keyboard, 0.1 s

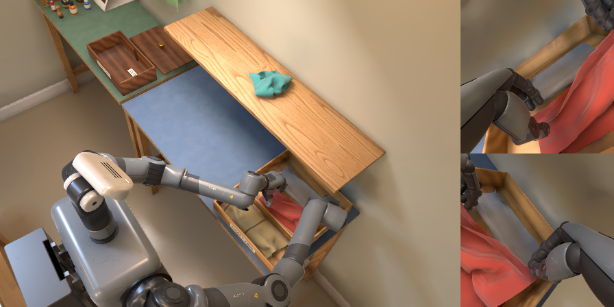R 405 1333 657, -5 100 2, 41 0 91, 0, tips 16 43 124, 24 50 124, 6 50 126, -13 47 121. L 247 1366 766, 13 99 5, -75 13 -65, 31, tips 16 -23 123, 26 -71 125, 6 -71 124, -15 -71 121. Base. Camera 2259, 4 82 57, 100 -5 0

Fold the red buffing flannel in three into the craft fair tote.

L> a1 f2 s1 x1
